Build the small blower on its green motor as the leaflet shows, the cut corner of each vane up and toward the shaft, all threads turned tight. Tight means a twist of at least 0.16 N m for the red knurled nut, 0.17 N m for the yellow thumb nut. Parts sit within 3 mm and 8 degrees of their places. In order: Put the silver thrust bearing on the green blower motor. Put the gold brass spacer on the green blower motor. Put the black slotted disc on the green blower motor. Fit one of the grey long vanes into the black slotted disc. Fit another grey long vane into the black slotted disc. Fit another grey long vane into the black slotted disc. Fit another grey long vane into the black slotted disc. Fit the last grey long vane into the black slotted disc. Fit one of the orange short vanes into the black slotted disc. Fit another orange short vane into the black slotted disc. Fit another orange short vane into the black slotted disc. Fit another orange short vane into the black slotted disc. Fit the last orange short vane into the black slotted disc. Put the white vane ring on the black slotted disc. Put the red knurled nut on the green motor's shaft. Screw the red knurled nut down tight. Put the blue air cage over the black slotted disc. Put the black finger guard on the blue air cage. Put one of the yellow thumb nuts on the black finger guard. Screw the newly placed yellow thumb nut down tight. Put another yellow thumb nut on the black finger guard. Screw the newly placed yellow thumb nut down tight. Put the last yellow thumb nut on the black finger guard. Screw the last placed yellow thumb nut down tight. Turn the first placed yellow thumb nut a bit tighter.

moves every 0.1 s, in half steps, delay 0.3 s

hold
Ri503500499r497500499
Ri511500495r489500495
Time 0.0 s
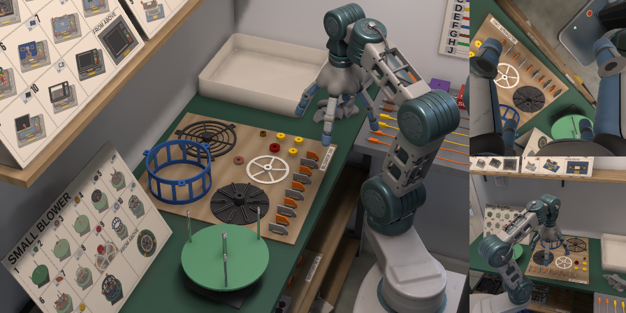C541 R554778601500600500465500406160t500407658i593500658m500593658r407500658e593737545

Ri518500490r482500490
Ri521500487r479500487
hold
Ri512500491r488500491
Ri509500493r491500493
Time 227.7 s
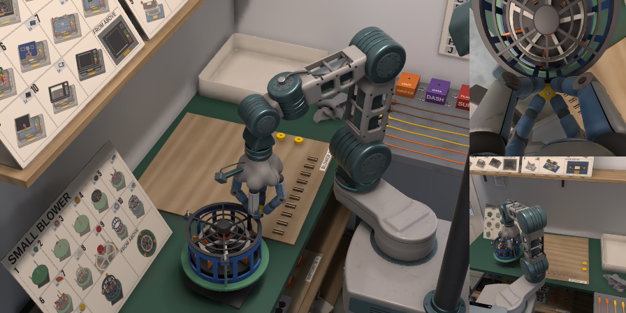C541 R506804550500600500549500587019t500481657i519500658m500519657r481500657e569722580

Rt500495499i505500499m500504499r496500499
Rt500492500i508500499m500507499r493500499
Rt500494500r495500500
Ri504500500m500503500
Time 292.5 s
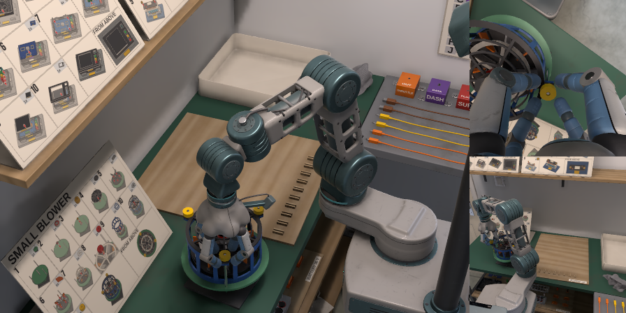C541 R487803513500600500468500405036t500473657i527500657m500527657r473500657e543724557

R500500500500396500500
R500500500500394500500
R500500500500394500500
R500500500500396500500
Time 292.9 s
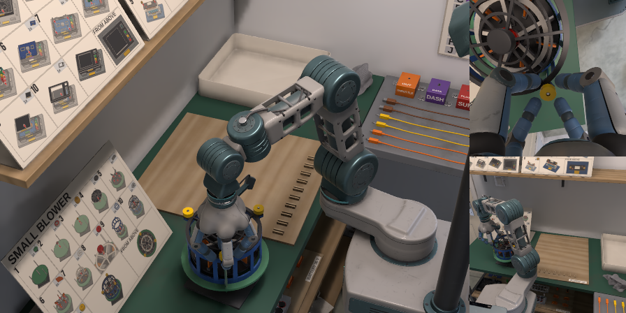C541 R487803513500600500535500406036t500473657i527500657m500527657r473500657e543724557

R500500500500396500500t500504500i496500500m500495500r505500500
R500500500500396500500i495500500
R500500500500396500500t500504500m500495500r505500500
R502500499500394500500t500504500i495500500m500495500r505500500
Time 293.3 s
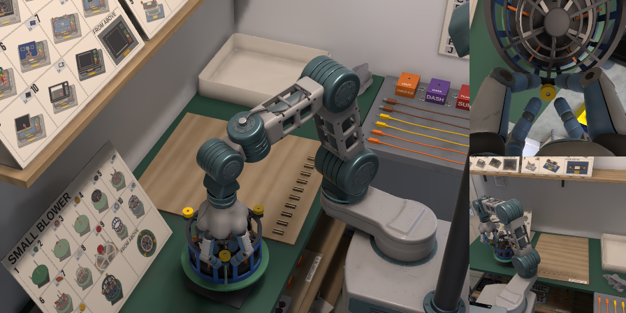C541 R487803513500600500595500467032t500475657i526500657m500525657r475500657e543725557

R502500499500404500500t500504500i495500500m500495500r505500500
R500498500500474500500t500504500i495500500m500495500r505500500e498508505
R498500501500554500500t500500499i499500500m500499500r501500500
R501500502498596501500t500502499i494500497m500494497r505500497
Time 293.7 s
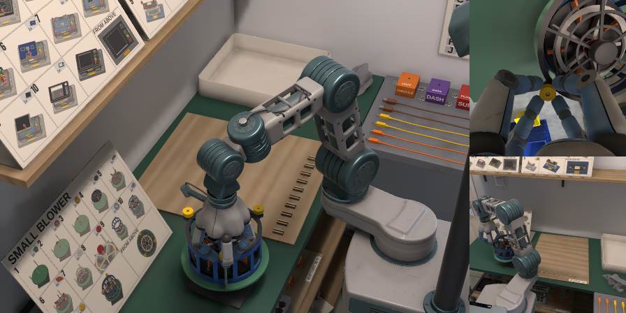C541 R488803513500600501595500532023t500479657i521500658m500520658r480500658e543725558

R500500500500606500500t500505497i491500495m500490494r511500494
R500500500500606500500t500507497i489500494m500488494r513500493
R500500500500606500500r512500494
R498498501500606500500i490500495
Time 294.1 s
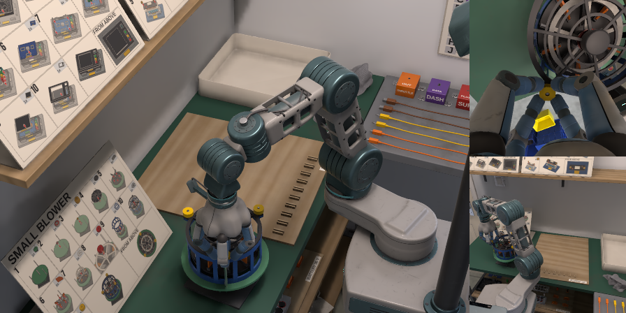C541 R488803513500600500597500477020t500480657i519500657m500519657r481500657e543726558

R498498501500606500500
R500498500501606502500
R500498500500606500500
R500498500500604500500
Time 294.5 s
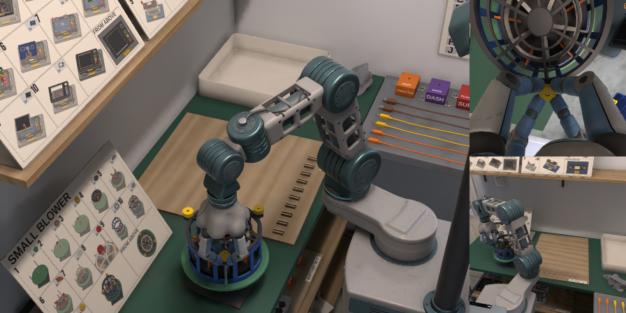C541 R488803513500600500553500415019t500481656i519500657m500518657r481500657e543725558

R500498500500604500500
R501498502500606500500
R501498502500606500500
R501498502500606500500
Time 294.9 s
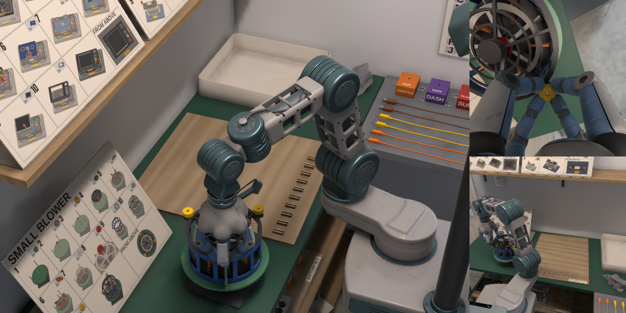C541 R487804513500600500478500403019t500481656i519500657m500518657r481500657e543725558

R501498502500604500500
R501498502500604500500
R500498500500606500500
R500498500500606500500
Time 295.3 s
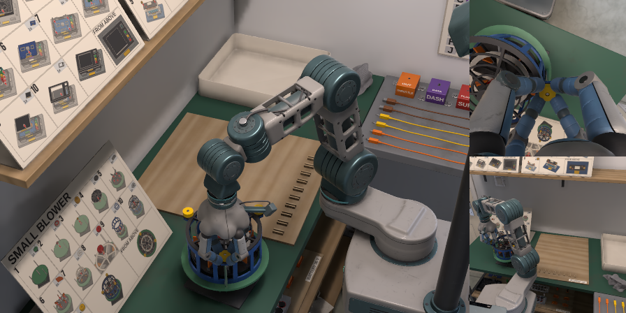C541 R487804513500600500415500447019t500481656i519500657m500518657r481500657e543724557

R501498502500606500500
R501498502500606500500e500502504
R500498500500604500500
R500498500501604502500
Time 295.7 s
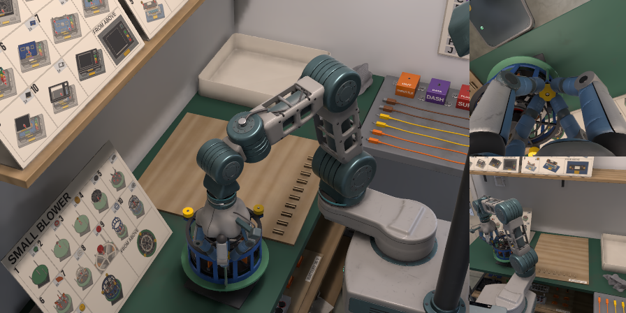C541 R487804513500600500405500532019t500481656i519500657m500518657r481500657e543724556

R500498500501606502500
R500498500498606501500
R500498500498604501500
R500498500500604500500
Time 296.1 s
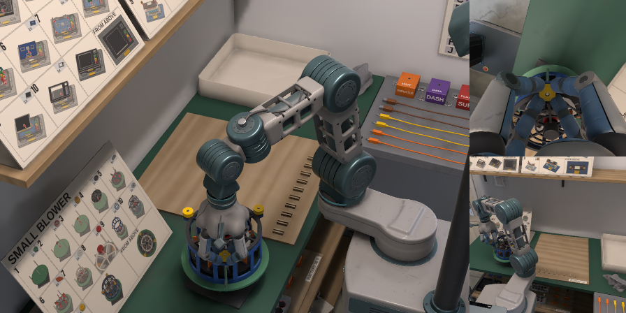C541 R487804513500600501455500590019t500481656i519500657m500518657r481500657e543724556

R500498500500606500500t500504498i492500496m499492496r510500495
R500498500501606502500t500502500i497500499m500497499r504500499
R500498500501600502500t500499500i501500500m500501500r499500500
R500498500500566500500t500497500i503500500m500503500r497500500
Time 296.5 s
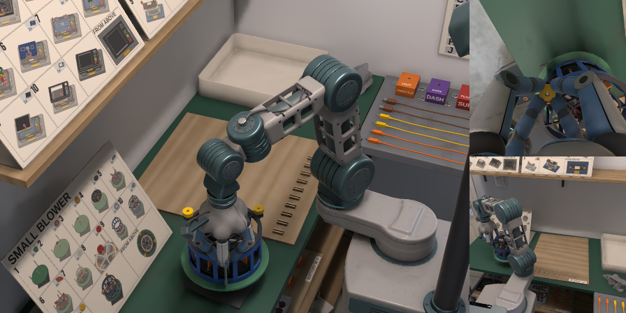C541 R487804513500600500522500598019t500481656i519500657m500518657r481500657e544723556

R500500500500526500500t500495500i505500500m500504500r495500500
Rt500493500i506500500m500507499r493500499
Rt500496501m500506500r494500500
R500500500500494500500i504500500r497500500
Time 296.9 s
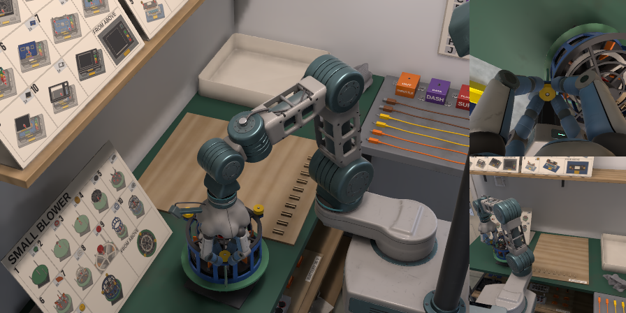C541 R487803513500600500566500575027t500476657i523500657m500522657r477500658e544723555

R500500500500460500500t500499500
R500500500502420499500
R500500500502400499500
R500500500499396498500e494504510
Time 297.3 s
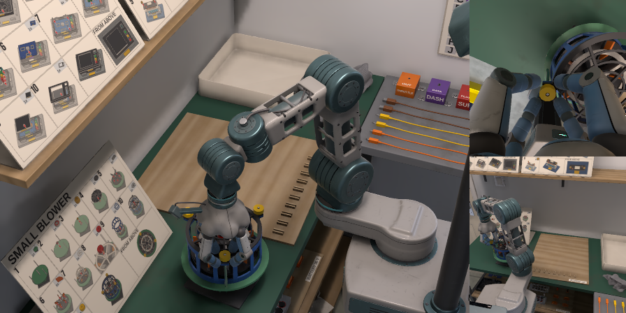C541 R487804513500600500549500587035t500473657i527500657m500527657r473500657e544723555

R501500502499394498500
R501500502500394500500
R499498498500396500500
R500500500500396500500
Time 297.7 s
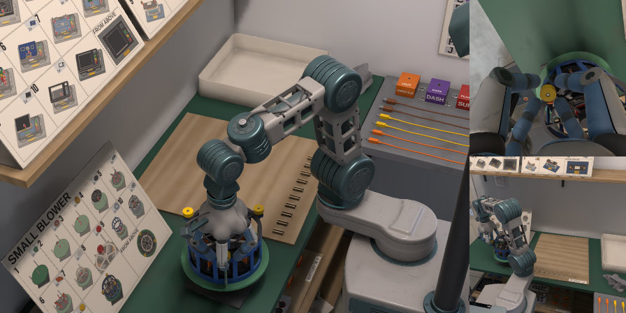C541 R488804514500600501474499596036t500472657i528500657m500527657r473500657e543723556

R501500502499394498500
R500500500499394498500
R499500498500396500500
R500500500500396500500
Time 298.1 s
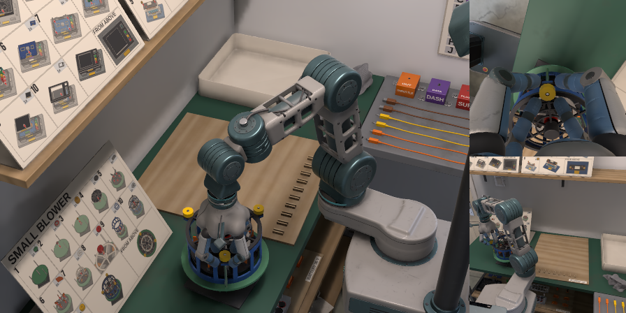C541 R488803514500600500419500558036t500472657i528500657m500527657r473500657e543724557

R501498502500396500500
R500500500500394500500
R500500500500394500500
R500500500500396500500
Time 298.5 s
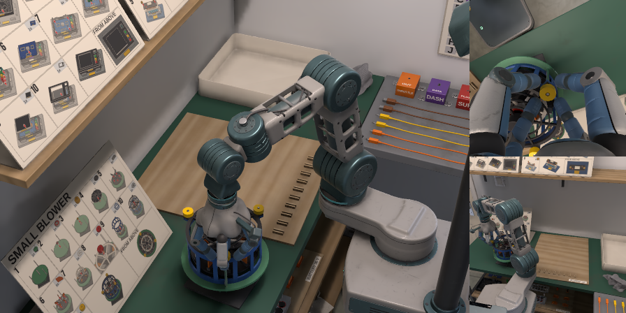C541 R488803513500600500401500484036t500472657i528500657m500527657r473500657e543724557

R500500500500396500500
R500500500500396500500
R500500500502394499500
R500500500502394499500
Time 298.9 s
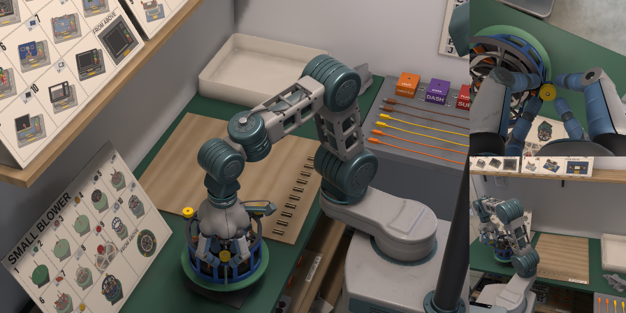C541 R487803513500600500450499414036t500472657i528500657m500527657r473500657e543724558

R500500500500396500500
R500500500500396500500
R500498500500394500500
R500500500500394500500
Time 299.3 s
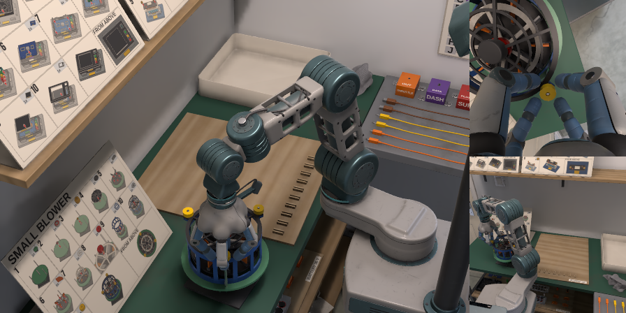C541 R487804513500600500525500403036t500472657i528500657m500527657r473500657e543724557

R501500502500396500500
R500500500500396500500t500503500i496500500m500496500r504500500
R502500499500396500500r505500500
R502500499500394500500t500504500m500496500e500508504
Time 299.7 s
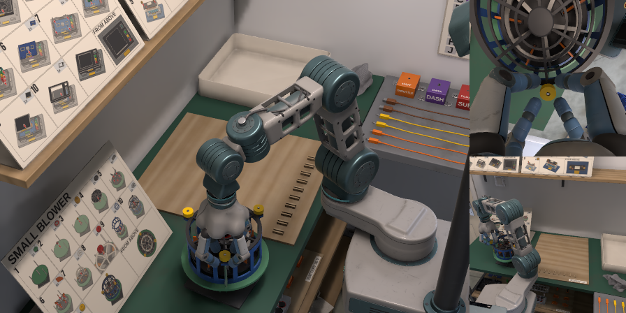C541 R487803514500600500581500441036t500472657i528500657m500527657r473500657e543725558

R500500500500394500500t500504500i496500500m500496500r505500500
R501500502500404500500t500504500i496500500m500496500r505500500
R500500500500474500500t500504500i496500500m500496500r505500500
R500500500500554500500t500504500i496500500m500496500r502500500
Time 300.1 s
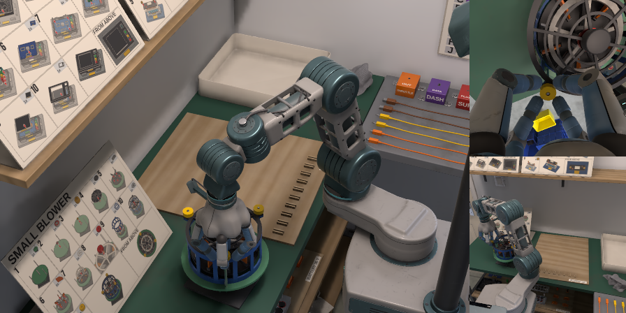C541 R488803513500600501599500516027t500477657i523500657m500523657r478500657e542726558

R500500500498596501500t500502500i501500500m500498500r499500500
R500500500500606500500t500502499i496500498m500496498r506500497
R500500500500606500500t500504498i492500496m500492496r511500495
R500500500500606500500t500507496i488500494m500489494r514500493
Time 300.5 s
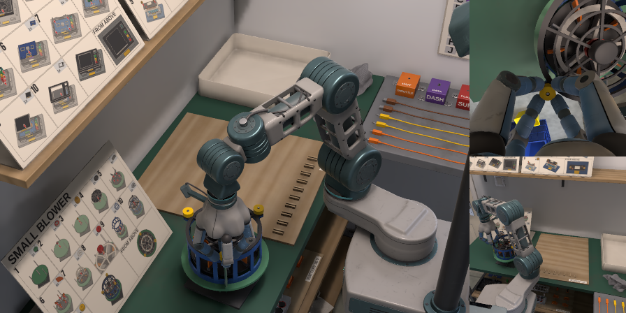C541 R488803513500600500600500497021t500480658i521500657m500520658r480500658e543725558

R501498502500606500500i489500495r512500495
R501498502500606500500
R501498502500606500500r512500494
R501498502500606500500
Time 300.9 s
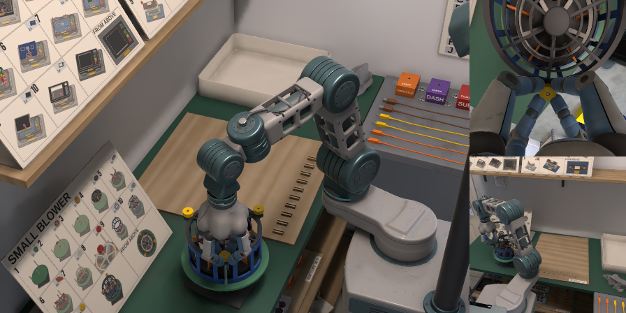C541 R487804513500600500561500420019t500481656i519500656m500518657r482500657e543725558

R500498500500606500500
R501498502500606500500
R501498502500604500500
R500498500500604500500
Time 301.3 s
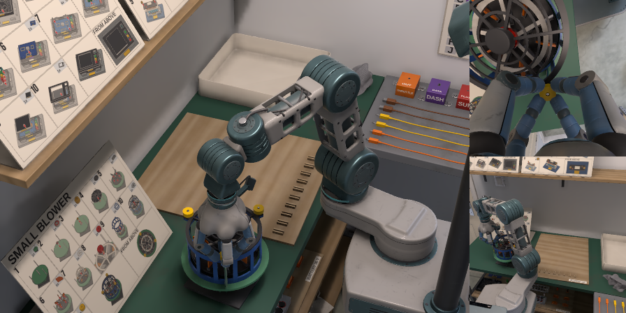C541 R487804513500600500496500400019t500481656i519500656m500518657r482500657e543724558

R502498499500606500500e497504502
R502498499500606500500
R503498501500604500500
R502498499500604500500
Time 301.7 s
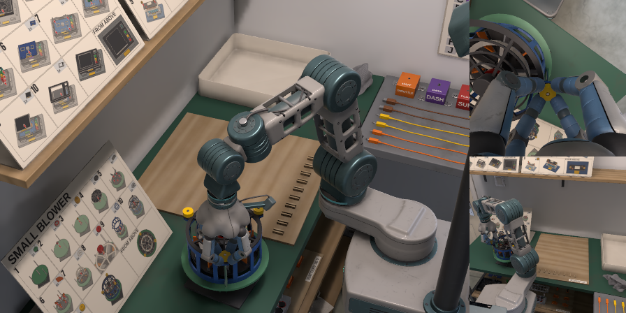C541 R487804513500600500427500432019t500481656i519500656m500518656r482500657e543724557

R500498500500606500500
R500498500498606501500
R500498500498604501500
R500498500500604500500
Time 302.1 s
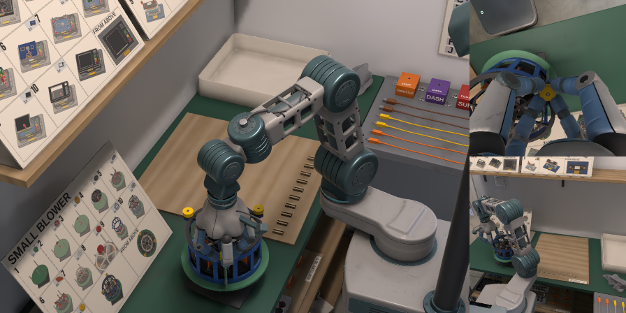C541 R487804514500600501400500504019t500481656i519500656m500518657r482500657e543724557

R500498500500606500500
R500498500500606500500
R500498500500606500500
R499498498501606502500
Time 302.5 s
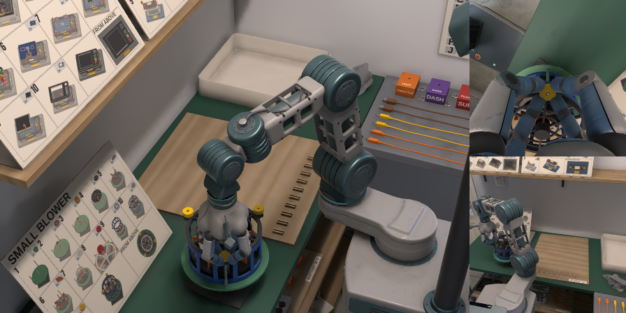C541 R488804514500600501432500573019t500481656i519500656m500518656r482500657e543724557

R500498500501606502500
R500498500498604501500t500505498i492500496m500492496r510500495
R500498500500604500500t500502500i497500499m500497499r504500499
R500496500501600502500t500499500i501500500m500501500r499500500
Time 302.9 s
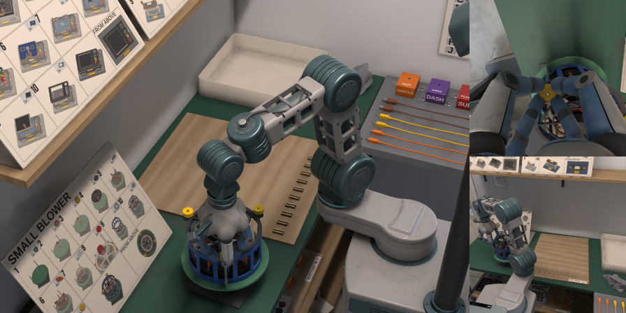C541 R488804513500600501503499600019t500481656i519500656m500518657r482500657e544723556

R500498500501566502500t500497500i503500500m500503500r497500500e499502503
R500498500500526500500t500495500i505500500m500505500r495500500
Rt500494500i506500500m500506500r492500500
R499500498
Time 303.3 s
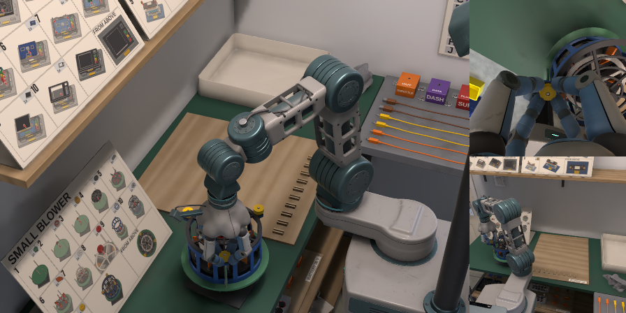C541 R488804513500600501564500577023t500479657i521500657m500521657r480500658e544723556

Rr496500500
R501500502500500500500t500499501
R500500500500480500500
R500500500500440500500
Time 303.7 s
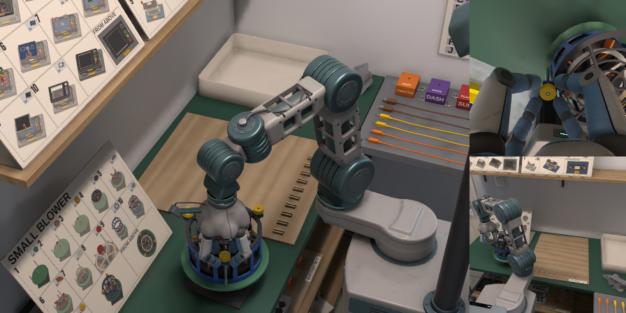C541 R487803513500600500566500575034t500474657i527500657m500526657r473500658e544723556

R500500500500408500500m500501500
R501500502500396500500
R500500500500394500500
R500500500499394498500
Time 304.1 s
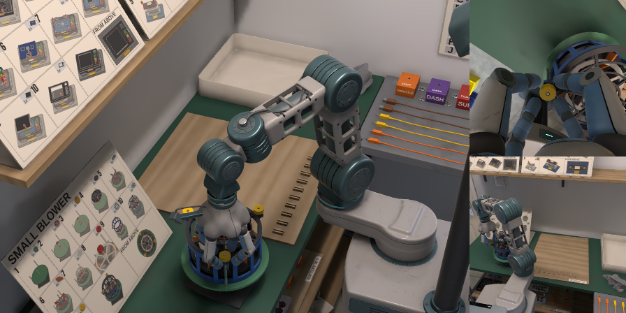C541 R487803513500600500532500595035t500473658i527500657m500527657r472500658e544723556

R500500500499394498500
R500500500500394500500
R500500500500396500500
R500500500500396500500
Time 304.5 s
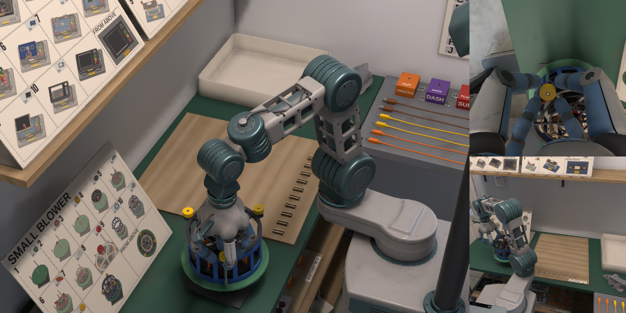C541 R488804513500600500447500585036t500473658i527500657m500528657r472500658e543724556

R500500500500394500500
R501500502500394500500
R500500500500394500500
R500500500500396500500
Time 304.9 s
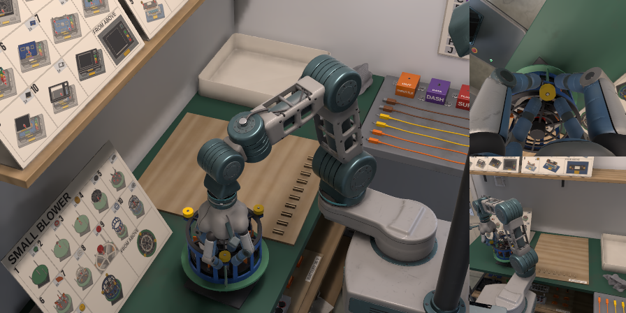C541 R488804513500600500403500523036t500473658i527500657m500528657r472500658e543724557

R500500500502396499500
R500498500502394499500
R500500500500394500500
R500500500499396498500
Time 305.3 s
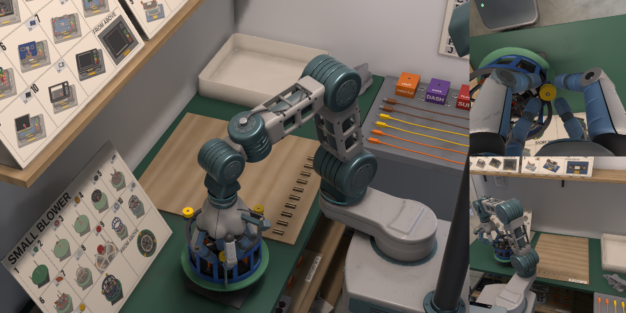C541 R488804513500600500415500447036t500473658i527500657m500528657r472500658e543724557

R501500502500396500500
R500500500500394500500
R500500500500394500500
R500500500500394500500
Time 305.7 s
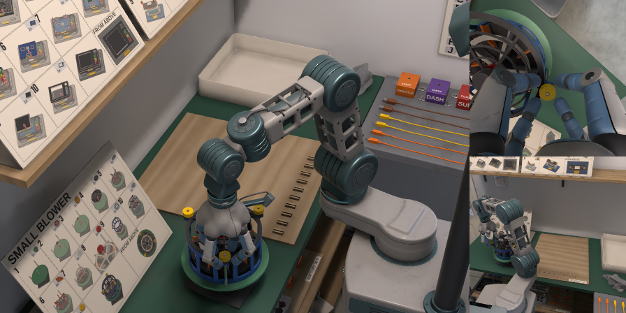C541 R487804513500600500468500405036t500473658i527500657m500528657r472500658e543724557

R500500500500396500500
R500500500500396500500
R500500500500394500500
R500500500500394500500
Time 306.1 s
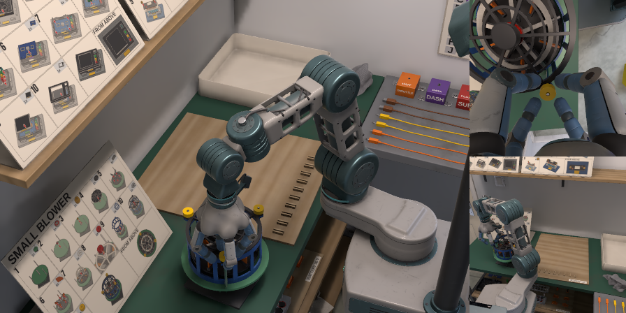C541 R487804513500600500553500415036t500473658i527500657m500528657r472500658e543725558

R500500500500396500500
R500500500500396500500
R500500500500394500500t500506500i496500501m500496500r505500500
R500498500500394500500
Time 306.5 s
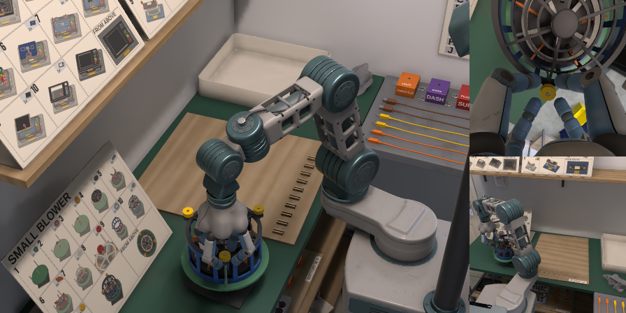C541 R487804513501600500595499468036t500473658i527500657m500528657r472500658e542725558

R500498500498414501500t500506500i496500500m500496500r505500500
R501500502498456501500t500506500i494500500m500495500r505500500
R501500502500488500500t500506500i494500500r505500500
Rt500501499i495500500m500495500r505500500
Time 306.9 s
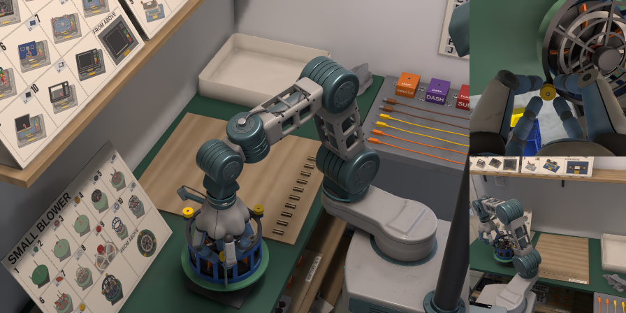C541 R487803513500600500592499539026t500479658i524500658m500524657r477500658e542725558

Rt500503499i499500500m500499500r502500500
R501502502500520500500t500509496i490500495m500491496r510500495e499504503
R500502500500560500500t500515493i481500490m500483491r518500490
R500500500500590500500t500518490i476500486m500478487r524500486
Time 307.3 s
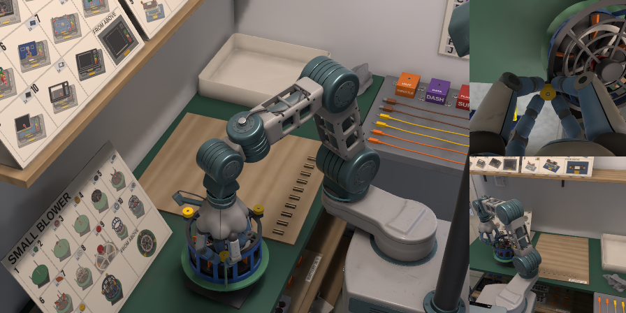C541 R487803513500600500590500543022t500480658i520500658m500521658r480500659e542725558

R500500500500602500500i476500486m500478487
R503498501501604502500t500517491
R502498499501604502500
R502498499500602500500
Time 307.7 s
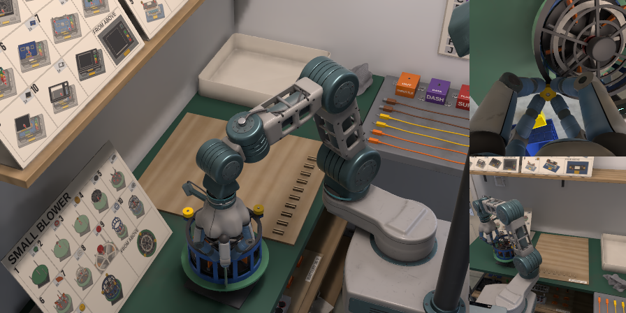C541 R487804513500600500599500489018t500483657i518500657m500519657r482500657e542725558

R500498500500602500500
R500498500500602500500
R500498500500602500500e497504504
R500498500500604500500
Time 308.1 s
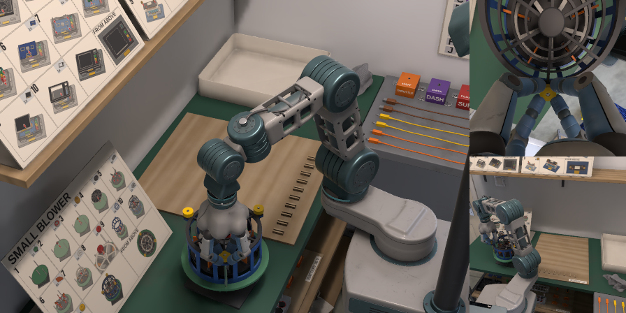C541 R487804514500600500556500417018t500483657i518500657m500519657r482500657e543725558

R500498500500604500500
R499498498500602500500
R500498500498602501500
R500498500498604501500
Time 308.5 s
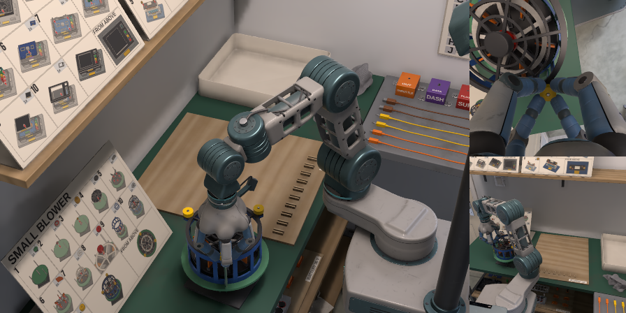C541 R488804514500600501492501400018t500483657i518500657m500519656r482500657e543725558

R499498498500604500500
R499498498500602500500
R498498501500602500500
R498498501500604500500
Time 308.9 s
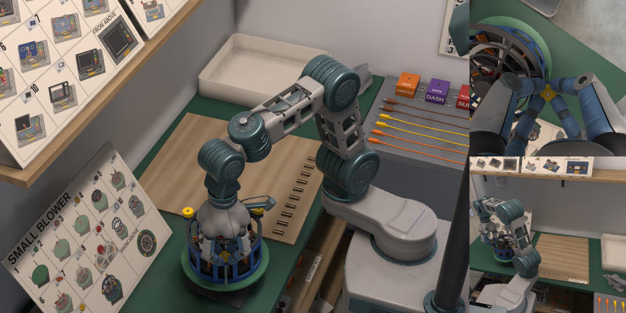C541 R488804513500600500425500433018t500483657i518500657m500519656r482500657e543724558

R498498501500604500500
R498498501500602500500
R498498501501602502500
R498498501501604502500
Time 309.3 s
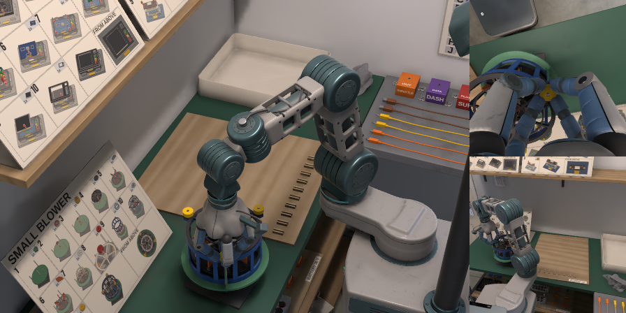C541 R488804513500600500400500503018t500483657i518500657m500519656r482500657e543724557

R498498501500604500500
R498498501500596500500
R499498503501584502500
R499498503501574502500
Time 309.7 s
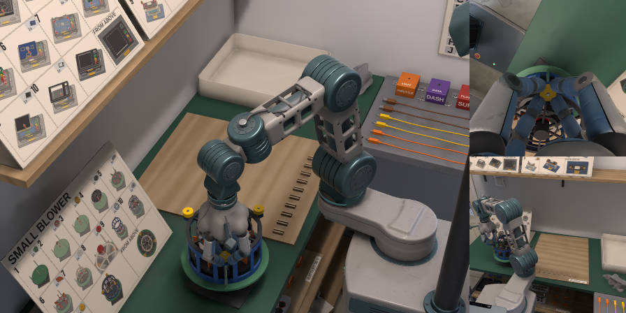C541 R488804513500600500430500572017t500483657i518500657m500519656r482500657e543723556

R499498503500570500500e500504504
R499498503500570500500
R501498502501570502500
R501498502501570502500
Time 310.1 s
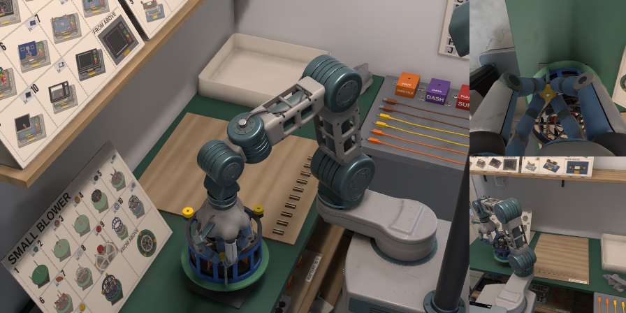C541 R487804513500600500487500599017t500483657i518500657m500519656r482500657e543723556

R501496502500570500500
R501498502500570500500t500516492
R501498502500570500500
R501496502500556500500
